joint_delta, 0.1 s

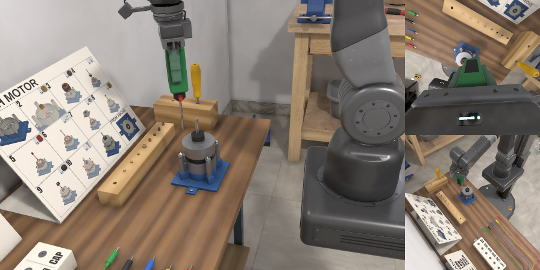R joints 0 19 92 0 69 154, 473 -63 269, 0 0 -100, 44 -90 0, 42. Torso joints 488. Camera 178 674 579, 27 -81 -52, -96 -27 -7

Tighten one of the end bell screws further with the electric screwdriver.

R517495524497481484490
